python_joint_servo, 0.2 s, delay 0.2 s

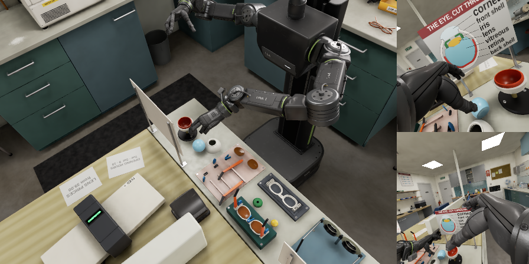R joints 24 73 16 132 87 -48 70, 439 -225 358, 34 84 -42, 90 -17 39, 81, tips 13 -10 103, 18 89 104, 3 90 105, -11 90 102, -24 88 86. L joints 104 35 -112 112 27 -58 108, 597 46 118, 41 -25 -88, -90 0 -43, 67, tips 13 1 104, 20 -79 105, 5 -80 105, -8 -34 56, -18 -33 50. Torso joints 695. Base. Camera 924 672 1021, -28 -54 -79, -79 59 -13
right.servo_j([0.421, 1.268, 0.278, 2.297, 1.523, -0.841, 1.215])
right.gripper.move(0.081)
right.move_thumb(0.013, -0.010, 0.103)
right.move_index(0.018, 0.089, 0.104)
right.move_middle(0.003, 0.090, 0.105)
right.move_ring(-0.011, 0.090, 0.102)
right.move_little(-0.024, 0.088, 0.086)
left.servo_j([1.818, 0.612, -1.947, 1.961, 0.468, -1.006, 1.890])
left.gripper.move(0.067)
left.move_thumb(0.013, 0.001, 0.104)
left.move_index(0.020, -0.079, 0.105)
left.move_middle(0.005, -0.080, 0.105)
left.move_ring(-0.008, -0.034, 0.056)
left.move_little(-0.018, -0.033, 0.050)
torso.move(0.695)
base.move(0.000, 0.000, 0.000)

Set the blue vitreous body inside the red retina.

right.servo_j([0.421, 1.269, 0.277, 2.297, 1.523, -0.841, 1.215])
left.servo_j([1.895, 0.589, -2.059, 1.960, 0.416, -0.888, 1.653])
left.move_thumb(0.013, 0.001, 0.105)
left.move_middle(0.005, -0.079, 0.105)
left.move_ring(-0.008, -0.034, 0.055)
